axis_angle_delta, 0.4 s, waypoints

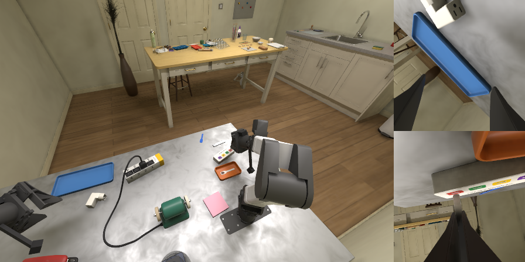R 337 -407 58, 82 12 -57, -14 99 0, 8. L 306 334 105, 65 -30 -69, -19 82 -54, 75. Camera -83 -33 652, 68 -29 -67, -39 -92 0

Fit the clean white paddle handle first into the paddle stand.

right position: 0.1 0.1 -0.3; rotation: -0.48 -0.84 -0.27 0.2; gripper: 0.0
